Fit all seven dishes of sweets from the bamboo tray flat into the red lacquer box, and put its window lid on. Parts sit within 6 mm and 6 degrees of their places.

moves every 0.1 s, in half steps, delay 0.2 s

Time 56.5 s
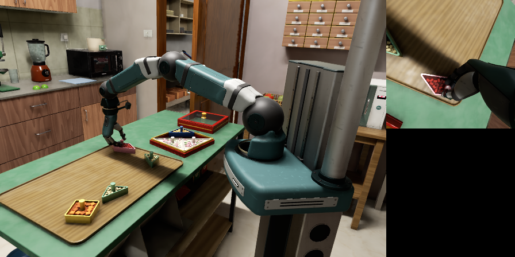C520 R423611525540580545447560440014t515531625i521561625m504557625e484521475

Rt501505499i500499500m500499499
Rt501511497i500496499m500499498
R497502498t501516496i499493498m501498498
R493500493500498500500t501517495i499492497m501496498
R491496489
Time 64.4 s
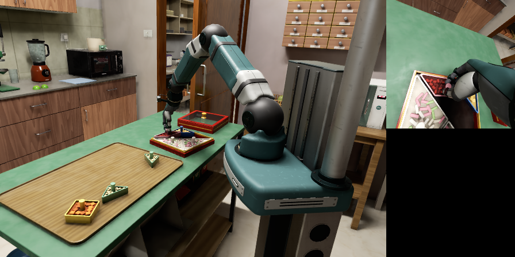C520 R473609561507595468465532588006t516536624i522561625m504553625e518498491

hold
hold
Rt501508498i499493498m500498499
R500498500t500503499i500498499m500499499
Rt500499500i500501500m500501500
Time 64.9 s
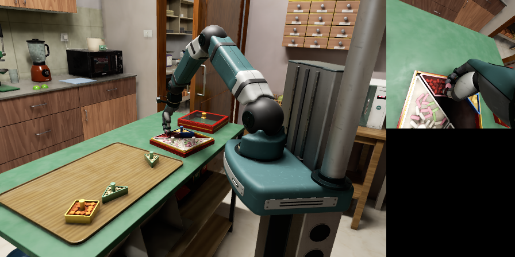C520 R473610561507595468464532588006t516536624i522561625m504553625e518499491

Rt500497500i500503500m500503500
Rt500495500i500504500m500505500
Rt500491500i499509500m500513500
Rt500496500i499503500m500509500
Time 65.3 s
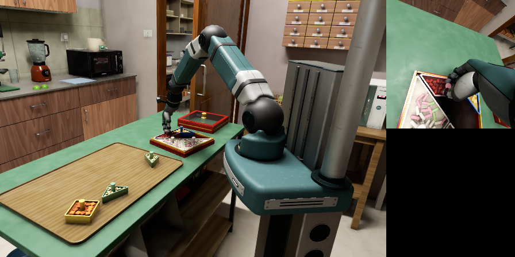C520 R473610561507595468464532588009t516534624i523563625m504555625e518499491

R500490500t500490500i499508500m500513500
R500476500500502500500i499503500
R500460493497504501500
R497450483496508502500m500502501
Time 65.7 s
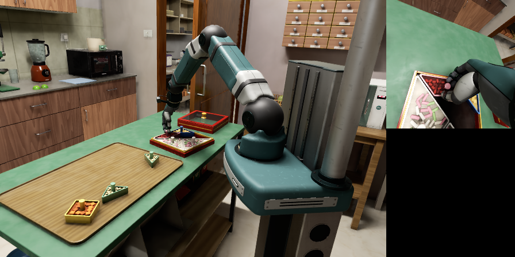C520 R473609561507595468464532588026t515527624i522570625m504567625e518498491

R492450473493516503500
R491458460489526505500
R489470449487530505500
R487480440487532505500
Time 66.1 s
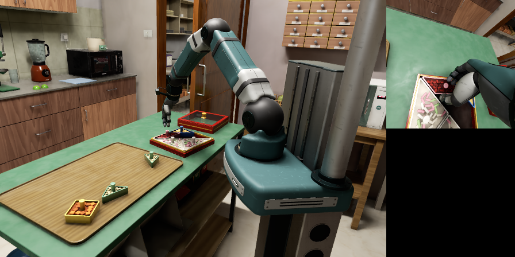C520 R472599557504594465470534589037t515521624i521573625m504573626e519492487

R485488437485534504500
R483496433486534503500
R483500430486534503500
R483502425486534503500
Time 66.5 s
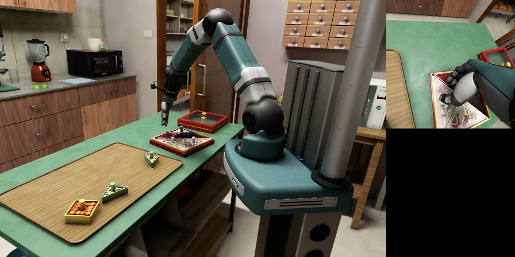C520 R469594545491590457491542590037t515521624i521573625m504573626e520486480

R484502424486534500500
R483500423486534500500
R481500422487536498500
R479502420487536498500
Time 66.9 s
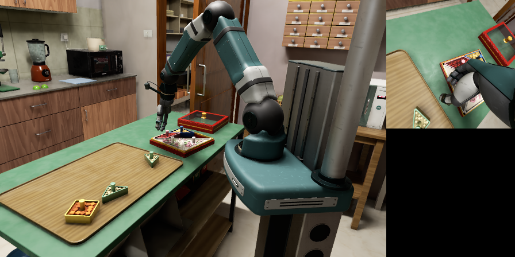C520 R465594528477585452513551585037t515521624i521573625m504573626e519481473

R479500418488534497500
R479500413489534495500
R479500410490534493500
R477500407490536493500
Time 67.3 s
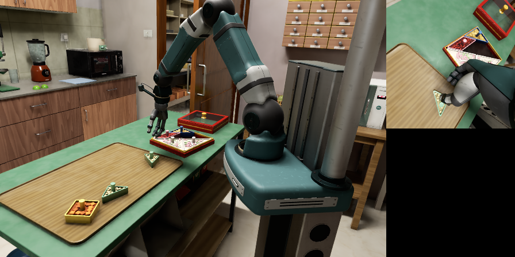C520 R460594511466581453535558573037t515521624i521573625m504573626e518478465

R476500404491536492500
R476500401492534487500
R474500400495534487500
R473500397497534486500
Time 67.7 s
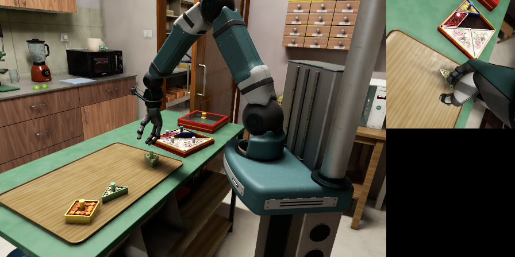C520 R455594491457580457556560557037t515521624i521573625m504573626e516475456

R473498394499532484500
R473498394501530484500
R472502399503530485500
R472508399506530485500
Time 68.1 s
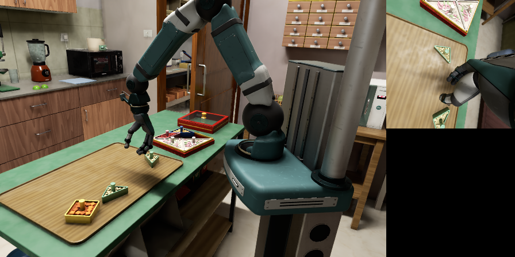C520 R449594468456583466574555538037t515521624i521573625m504573626e512474447

R474514407507530486500
R476522418509528487500
R481524436508522488500
R487520459507514493500
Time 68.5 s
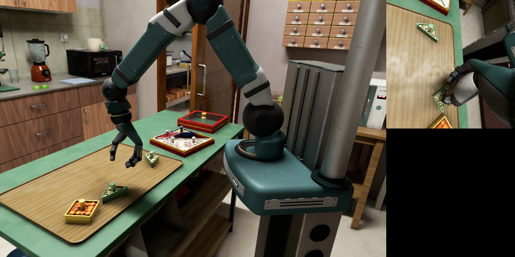C520 R444596446460589480587544522037t515521624i521573625m504573626e506477437

R492512480504508498500
hold
R501500503500500500500
hold
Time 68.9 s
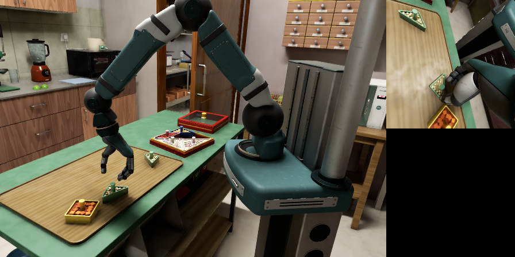C520 R441600436463592490592538513037t515521624i521573625m504573626e499481432

hold
hold
R501514498t500505500i500495500m500494500
R501530496
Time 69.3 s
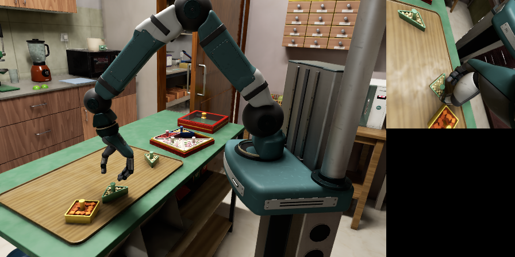C520 R441600436463592490592538513037t515521624i521573625m504573626e499481432

R499540497i500495500m500494499
R498542499500498500500t500504500i500495500m500494499
R499534502i500495500m500495500
R499522502t500503500i500494500m500496500
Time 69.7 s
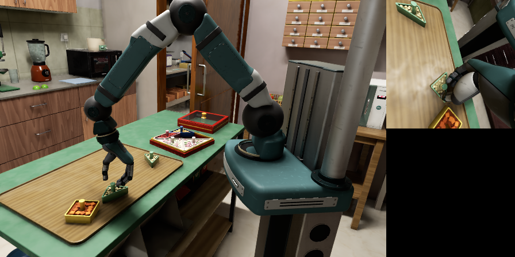C520 R441607435463592490592538513026t516525624i521567626m504566625e496483432

R498512499t499504500i500494500m500495500
R500508500i500494500m500495500
R500504500t500504500i500495500m500495500
Rt500502500i500499500m500500499
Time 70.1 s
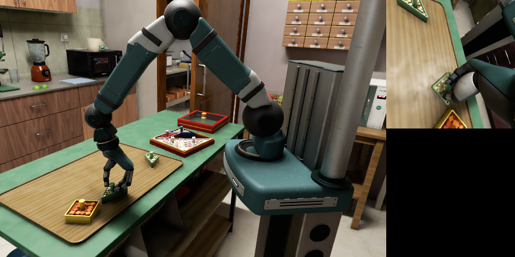C520 R440612435463592489592538513015t515529624i521560626m504560625e493486432

Rt501508498i500497498m500500499
Rt501513496i500494497m500499499
Ri500493497
Rt501508498i500494498
Rt502510498i499492498m500498500
R502494501t502508498i499493498m500499500
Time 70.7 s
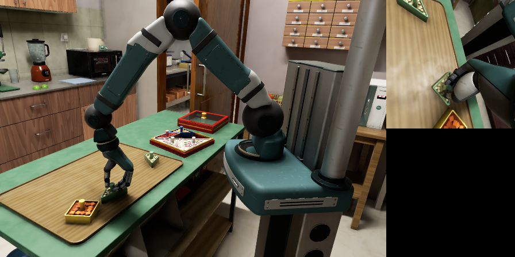C520 R440612435463592489592538513011t515532624i521558625m504557624e493486432

R503486502t501507498i499494498
R504474501500500500500t501506498i500494498m500501500
R504460501t501503499i500495498
R502446501t501503500i500495499
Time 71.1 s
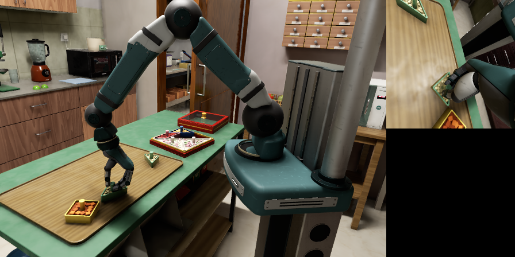C520 R441610435463592489592538513009t515532624i521558625m504556624e494485432

R500438500i499494499
R500446500t501506499i499494498m500499500
R500460500t501507498i499493497
R500480500t501508498i500492497m500498500
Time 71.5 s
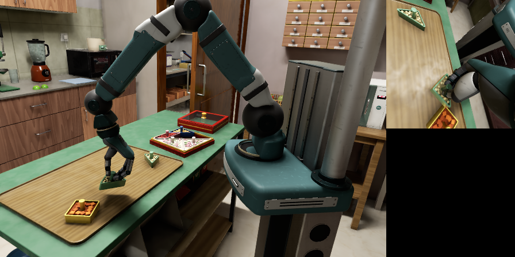C520 R441600435463592489592538513009t515533624i521557626m504556624e500480432

Rt501509497i500491497
Rt502510497
Ri499490496
Rt503510497i499489496m500498499
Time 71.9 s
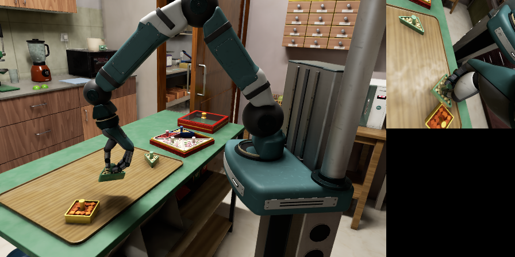C520 R441594435463592489592538513006t515534624i521557625m504555624e503478432

hold
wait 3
Rt503509497
hold
hold
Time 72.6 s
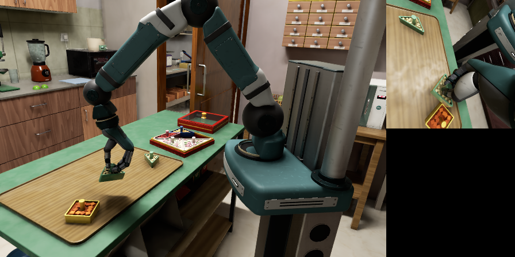C520 R441594435464592489592538513005t515535623i522557626m504553623e503478432

hold
hold
R513494523497494505500
R528488551493486510500
R545484577491480513500
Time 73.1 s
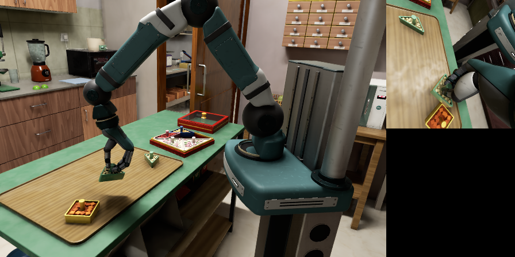C520 R441594435464592489592538513005t515535623i522557626m504553623e503478432

R553486589493476517500
R557490594494474520500
R557494594498474521500
R557498594501474520500
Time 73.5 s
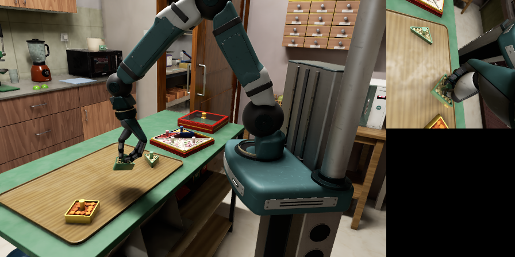C520 R450592450457588478585548523005t515535623i522557626m504553623e514472438

R558500596505476518500
R558502596508476517500
R557502597511474515500
R556502599514474515500
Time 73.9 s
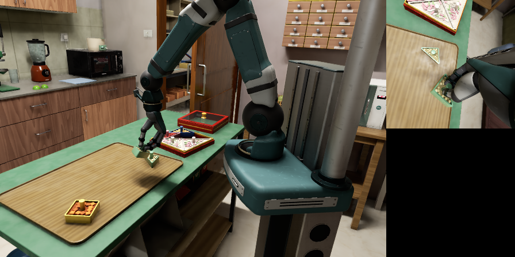C520 R462591471450581469571559539005t515535623i522557626m504553623e525468444

R558502600517474511500
R558504600519472508500
R558506600521470505500
R558506600522470503500
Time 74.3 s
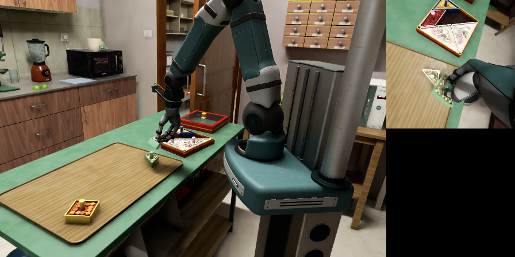C520 R474591492448579467555561557005t515535623i522557626m504553623e532467449

R557504597524470500500
R555504596524468497500
R553504589523468494500
R549504587524470493500
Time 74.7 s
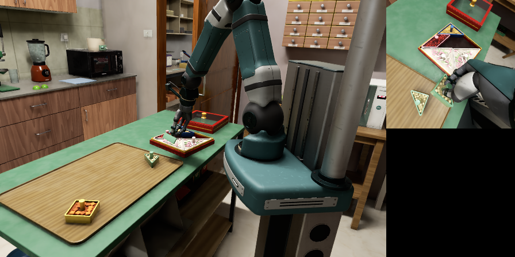C520 R485592512453583468539551577005t515535623i522557626m504553623e535469456

R547504583523470491500
R547502580522470489500
R546504578523470487500
R544504574523470487500
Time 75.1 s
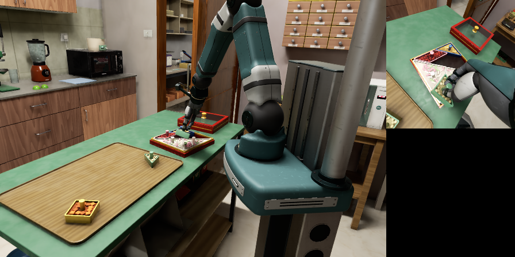C520 R496593531465590473521536591005t515535623i522557626m504553623e536471464

R542504570522470486500
R540502569521472483500
R539502568520472482500
R534508560517474482500
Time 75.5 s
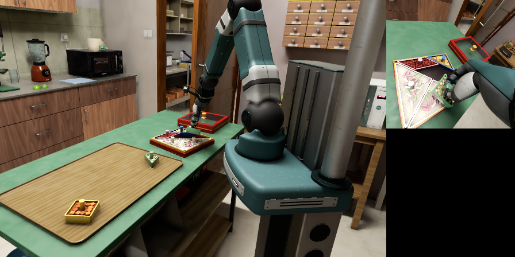C520 R505594547480596482502519598005t515535623i522557626m504553623e538474471

R529514549515480486500
R520524531511488491500
R510532514506494495500
R504530505
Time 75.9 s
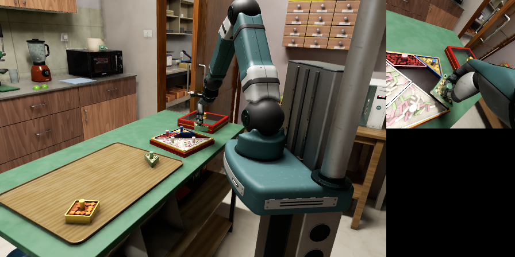C520 R513596560494599492485507599005t515535623i522557626m504553623e539478478

R502522501
R501512498500500500500
hold
hold
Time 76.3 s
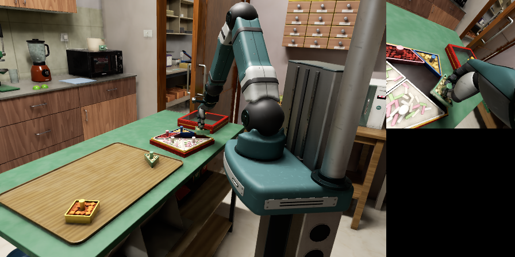C520 R514602562497600494482505598005t515535623i522557626m504553623e539481482

R500502500502502501500
R501506498503502502500
R501510498
R500512500502500501500
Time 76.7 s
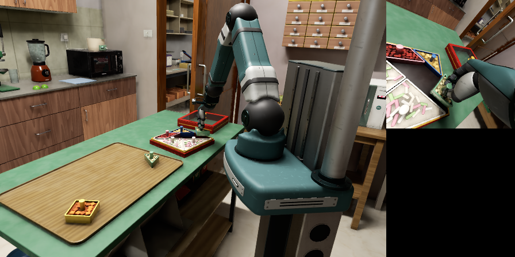C520 R514603562496600495483505598005t515535623i522557626m504553623e539482483

R500514500
R501516498
R503516499
R506514499
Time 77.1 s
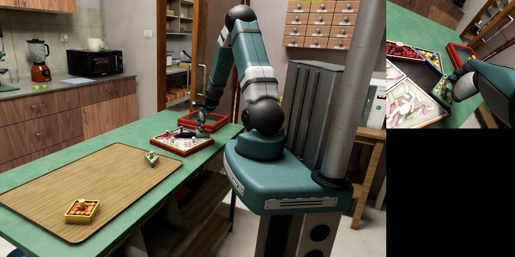C520 R515606562495600496483503598005t515535623i522557626m504553623e539483484

R508514498500500500500
R508514498501500498500
R508512498
R507508500
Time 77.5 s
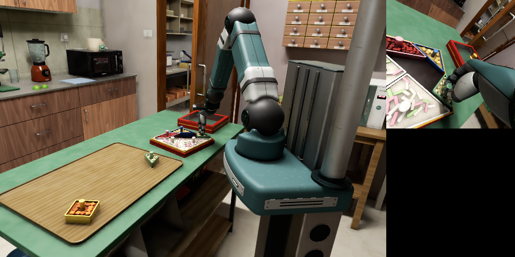C520 R516609562496600496483503599005t515535623i522557626m504553623e539484486

hold
hold
hold
Rt501505499i499495498
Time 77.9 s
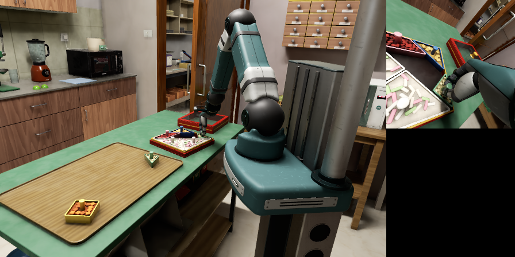C520 R517611562496600496483503599005t515535623i522557626m504553623e539485487

R501498498t500501500i500499500
Rt500498500i500502500m500502500
R500498500t500496500i500504500m500505500
Rt500491500i500511499m500512501
Rt500491500m500511501
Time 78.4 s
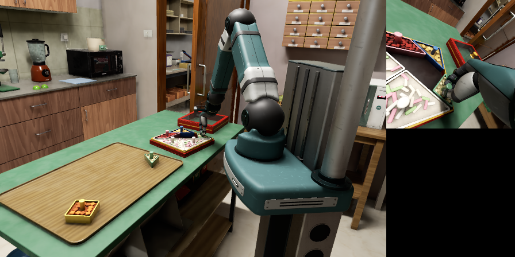C520 R517611562496600496483503599008t515533624i522559626m504554623e539485487

Rt500495501i500506500m500508502
R500492500t500496500i499505500m500508501
R500476500t500498500i499503500
R496458495498498499500t500498500
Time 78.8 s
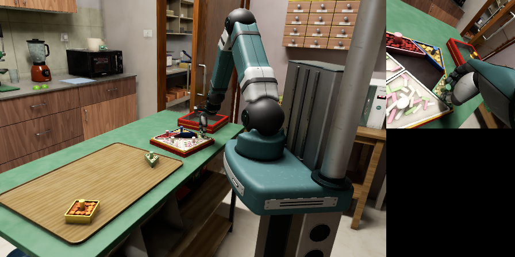C520 R517611562496600496483503599028t515524624i522569625m504566625e539485487

R489446485497494498500
R476444474495486494500
R464452461491478489500
R452466450487472487500
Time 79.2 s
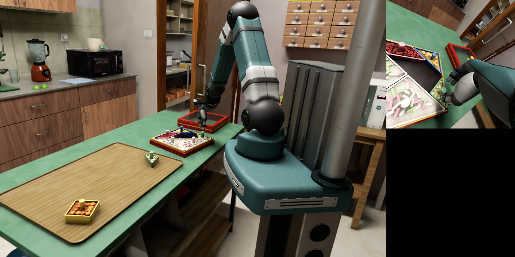C520 R515601560498600495480505598034t515522624i521571625m504571625e540480481

R446480444487470487500
R441490441487468487500
R440496439487466487500
R442500439489466488500
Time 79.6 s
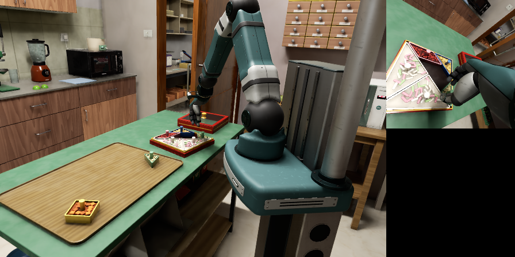C520 R506594548510599487461515591034t515522624i521571625m504571625e537475473

R442502439489466488500
R442502439489466488500
R441500441489466488500
R443500442491466489500
